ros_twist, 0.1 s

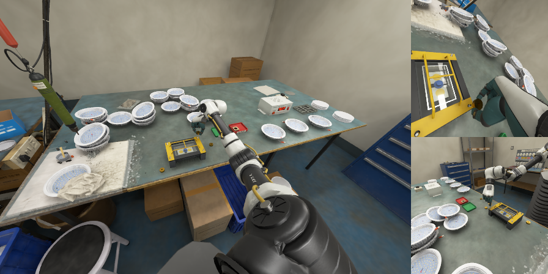R 565 -513 111, 0 0 -100, 97 25 0, 10, tips 16 29 124, 16 65 125, 6 45 63, -10 42 56, -22 42 51. Base. Head -45 38. Camera 90 -67 643, 51 -55 -66, -70 -71 5

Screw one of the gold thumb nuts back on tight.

twist: {linear: {x: 0.000, y: 0.010, z: 0.002}, angular: {x: 0.00, y: 0.00, z: 0.10}}
gripper: {position: 0.000}
thumb: {thumb_x: 0.000, thumb_y: 0.000, thumb_z: 0.000}
index: {index_x: 0.000, index_y: 0.000, index_z: 0.000}
middle: {middle_x: 0.000, middle_y: 0.000, middle_z: 0.000}
ring: {ring_x: 0.000, ring_y: 0.000, ring_z: 0.000}
little: {little_x: 0.000, little_y: 0.000, little_z: 0.000}
cmd_vel: {linear: {x: 0.000, y: 0.000}, angular: {z: 0.00}}
head: {pan: 0.00, tilt: 0.00}
